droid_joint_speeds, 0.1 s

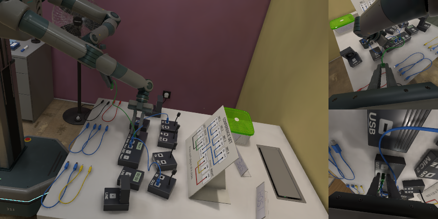R joints 66 -3 -114 24 -109 83 -44, 711 -232 62, -7 -59 -80, 99 -12 0, 24. L joints 68 21 -100 123 26 -78 79, 538 -47 230, 53 -31 -79, -50 -87 0, 15. Torso joints 822. Base. Camera 755 -1450 949, 6 86 -51, 99 2 15

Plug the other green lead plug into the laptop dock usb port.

[0.32, 0.11, 0.05, 0.68, 0.07, 0.37, 0.35, 0.81, 0.00, 0.00, 0.00, 0.01, 0.00, 0.00, 0.00, 1.00, 0.000, 0.000, 0.000, 0.00]
